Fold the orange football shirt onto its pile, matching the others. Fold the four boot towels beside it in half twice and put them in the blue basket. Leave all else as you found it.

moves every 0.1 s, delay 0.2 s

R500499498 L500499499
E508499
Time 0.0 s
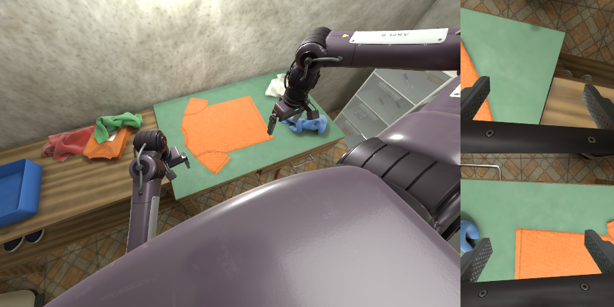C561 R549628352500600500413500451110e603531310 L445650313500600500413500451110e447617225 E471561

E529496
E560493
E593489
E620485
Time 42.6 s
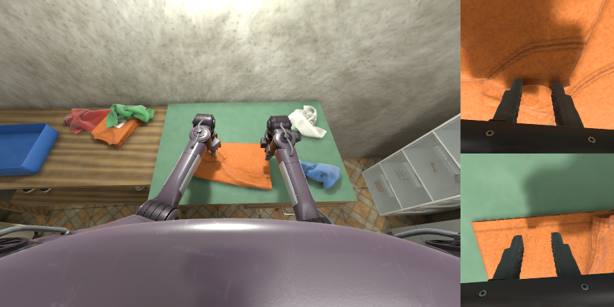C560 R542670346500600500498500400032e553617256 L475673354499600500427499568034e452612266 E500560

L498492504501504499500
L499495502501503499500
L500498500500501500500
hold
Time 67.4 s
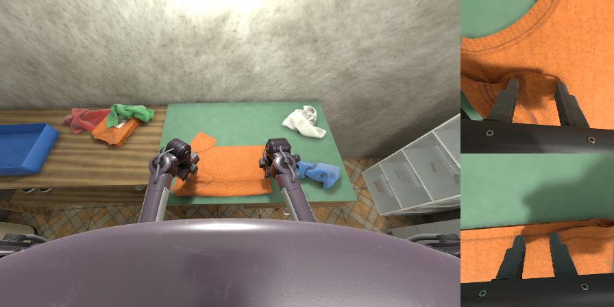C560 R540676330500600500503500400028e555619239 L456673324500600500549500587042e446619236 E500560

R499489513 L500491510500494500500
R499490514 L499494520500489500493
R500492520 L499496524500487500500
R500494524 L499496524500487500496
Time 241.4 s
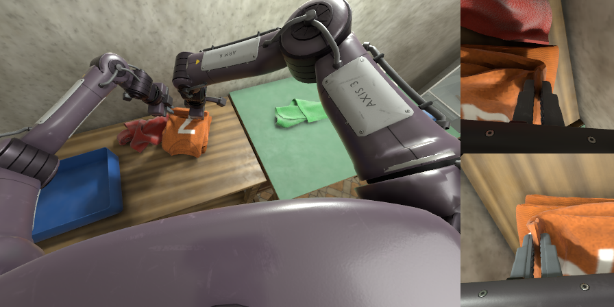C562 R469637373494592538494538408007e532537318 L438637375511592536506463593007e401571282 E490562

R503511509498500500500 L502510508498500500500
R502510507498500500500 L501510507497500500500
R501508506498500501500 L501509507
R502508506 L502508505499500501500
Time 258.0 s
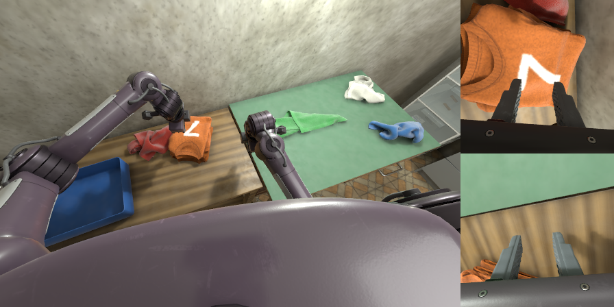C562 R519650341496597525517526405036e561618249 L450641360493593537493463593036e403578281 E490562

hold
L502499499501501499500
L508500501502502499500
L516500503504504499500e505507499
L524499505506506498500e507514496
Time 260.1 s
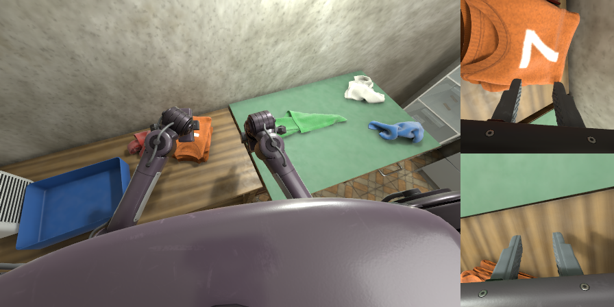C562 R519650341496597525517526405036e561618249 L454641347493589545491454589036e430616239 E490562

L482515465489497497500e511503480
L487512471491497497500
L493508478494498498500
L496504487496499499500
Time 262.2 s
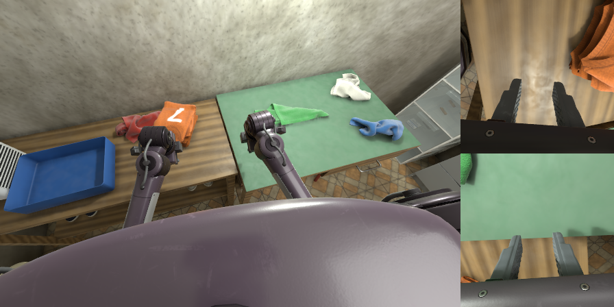C562 R518650342495597525517526405036e559618251 L444649329495597526483474595036e434618229 E490562

B502486502
B502478502
B501470502
B501464503
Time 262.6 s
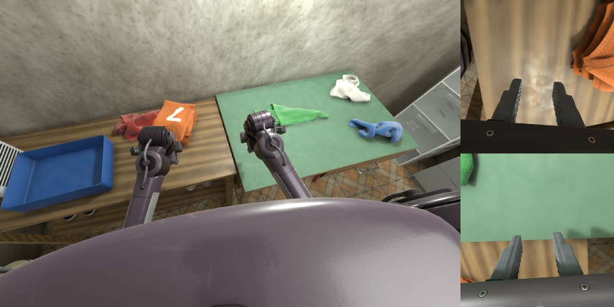C562 R520649342496597525517526405036e563618249 L446650329496597525483474595036e438618228 E490562

B502459504
B503454504
B504449504
B504445505
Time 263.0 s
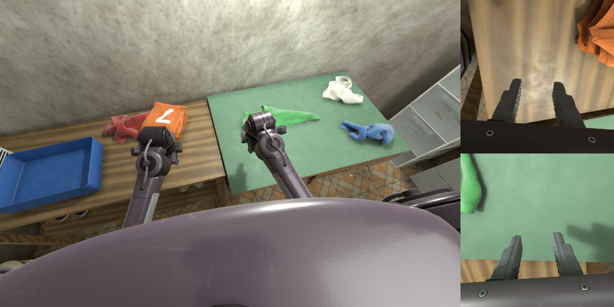C562 R519650342496597525517526405036e561618250 L445650329496597526483474595036e437618228 E490562

B504441506
B504438506
B504436505
B505435505
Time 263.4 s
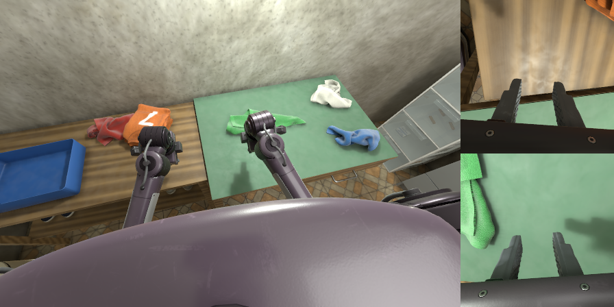C562 R519650342496597525517526405036e561618249 L445650329496597525483474595036e436618228 E490562

B505434506
B505434506
B504435506
B504436506
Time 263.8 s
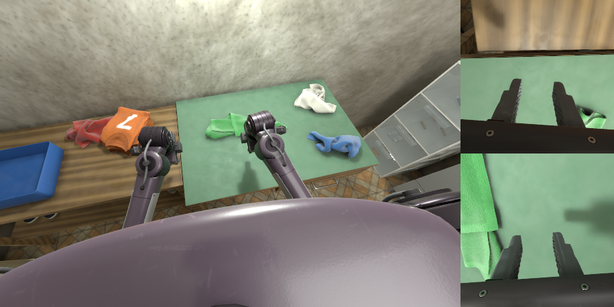C562 R519650342496597525517526405036e564618250 L445650329496597525483474595036e440618228 E490562

B504438506
B504441505
B504445505
B504449505
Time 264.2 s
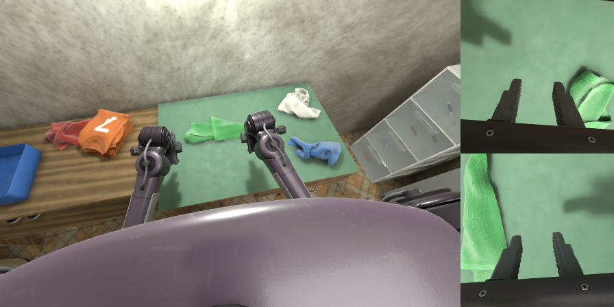C562 R519650342496597525517526405036e563618250 L445649329496597525483474595036e439618228 E490562

B503454504
B503459503
B502465503
B502471503
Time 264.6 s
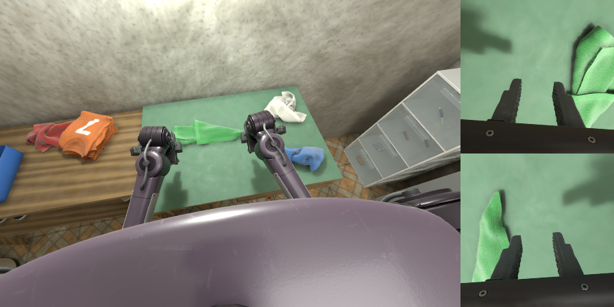C562 R518650341496597525517526405036e560618249 L445650328496597525483474595036e435618227 E490562

B501478502
B501485501
B501492501
hold
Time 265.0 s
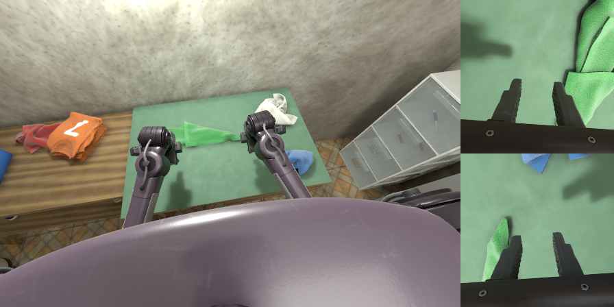C562 R518650341495597525517526405036e560618249 L444649328495597525483474595036e435618227 E490562

hold
hold
hold
hold
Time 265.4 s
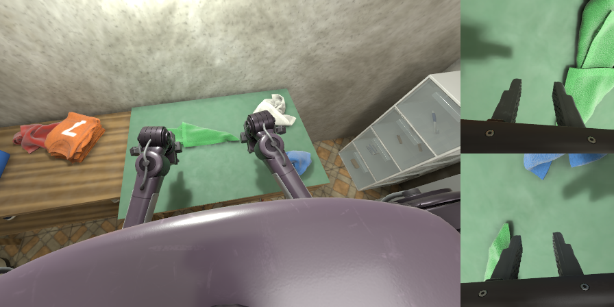C562 R519650342496597525517526405036e561618249 L445650328496597525483474595036e436618227 E490562

hold
E512498
E530494
E542492
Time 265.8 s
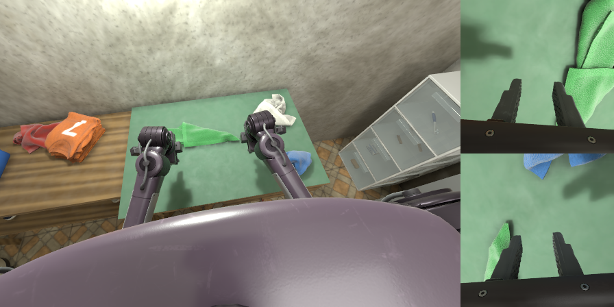C562 R520650341496597525516526405036e561618249 L446650329496597525484474595036e436618228 E491562

E536493
hold
hold
hold
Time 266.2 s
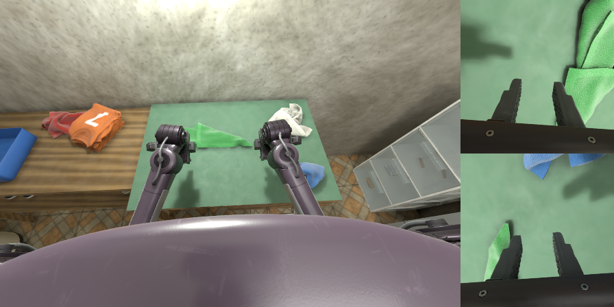C560 R535650337500597526502526403036e563619239 L460650335500597526498474597036e436619237 E499560

hold
hold
hold
R499502501502500500494 L501502501502500500494
R498504504504500500500 L502504504504500500500
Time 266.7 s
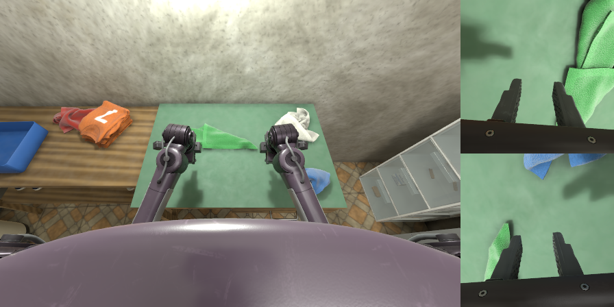C560 R537650336500597526500526403036e563619238 L462650336500597526500474597036e436619238 E500560

R497506505505500500500 L502506506505500500500
R496507506506500500500 L503507507505500500500
R496508507506500500500 L503508507506500500500
R496509508507499500500 L503508508507500500500
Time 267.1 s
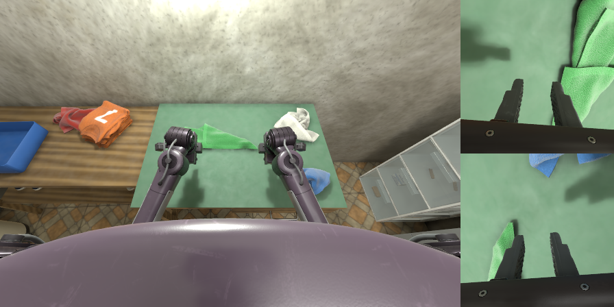C560 R535653339500594534500534406030e564619237 L463653339500594533500467594030e435619237 E500560

R495509508508499500500 L504509509508500500500
R495509509508500500500 L504510510508499500500
R496509509508500500500 L504510510508500500500
R495509509508500501500 L504509510508500500500
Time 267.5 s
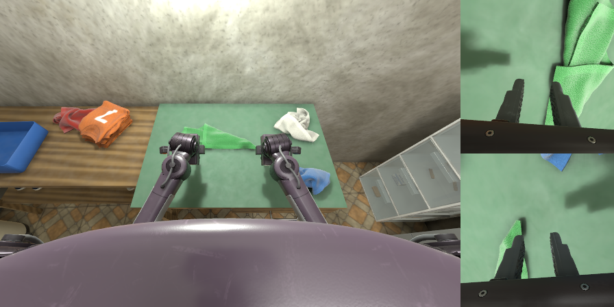C560 R534657343500591543501543410030e567618236 L465657343500591542499458591030e432618236 E500560

R495510509508500501500 L504509509508500500500
R495509509508500500500 L504509510508500500500
R496508509507500500500 L504509509508500500500
R496508508507499500500 L503508509507500500500
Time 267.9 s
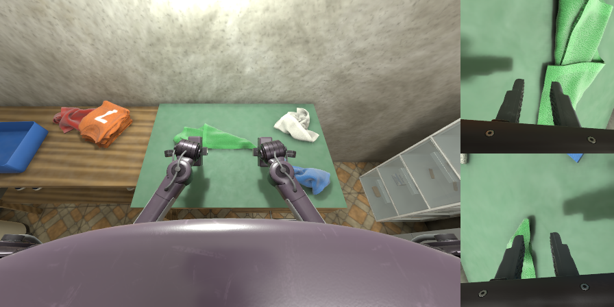C560 R531662348500584554501554416030e569618236 L467662348500584554499446584030e430618237 E500560

R496507507507499500500 L503507507506500500500
R496507506506500500500 L503506507506500500500
R497505505505500500500 L503506506506500500500
R497504504504500500500 L502504505505499500500
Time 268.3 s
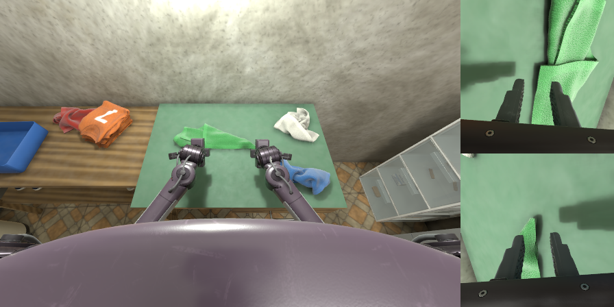C560 R530665351499579561501561421030e570618237 L468665352500579561499439579030e428618237 E500560

R498502502503500500500 L501502502
hold
hold
hold
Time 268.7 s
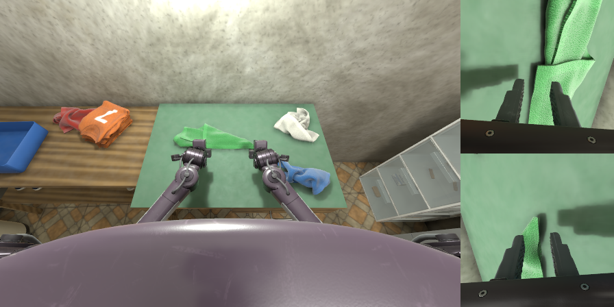C560 R529667352499576564501564424030e570618237 L468667353499577564499436577030e428618238 E500560

hold
hold
R500500499 L500500499
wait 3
R499501502501500500500 L500501503501500500500
R499503505502500500500 L500503506502500500500
R498505507503500500500 L500504508503501500500
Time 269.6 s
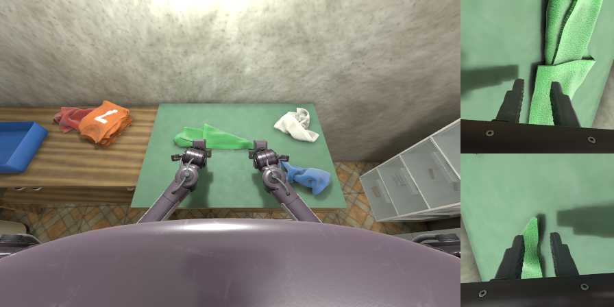C560 R529667352499576565501565424030e570618237 L468667353499577564499436577030e428618238 E500560

R498505507503500500500 L500505508503501500500
R499506507503500500500 L500506508504500500500
R499507507504500500500 L501506508504500500500
R499507507503500501500 L501506507503500500500
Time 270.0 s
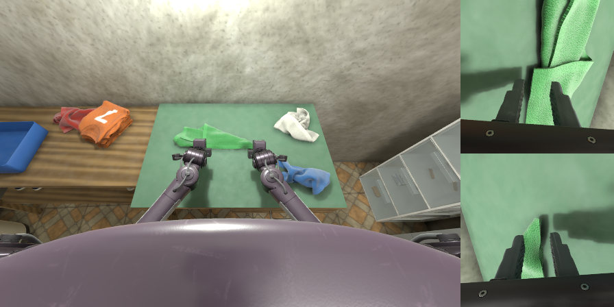C560 R528670356499573568501568427030e569618239 L468670358499573568499432573030e429618240 E500560

R499506506502500501500 L500507506503500500500
R500506505 L499507504
R500505503 L500505504
R500502504 L500502504
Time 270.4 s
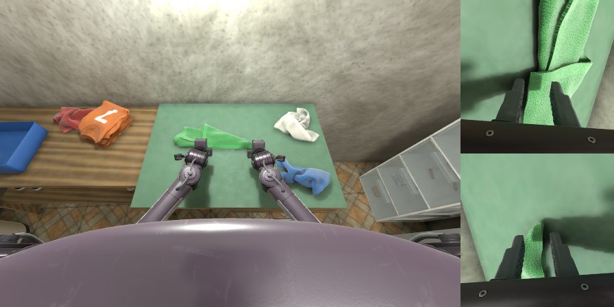C560 R528673359499571570501570429030e568618241 L468673361499570571499429570030e430618242 E500560

R500502505 L500501506
R500502507 L500501508
R500502509e494501505 L500501508
R500502510501500500500 L500501508
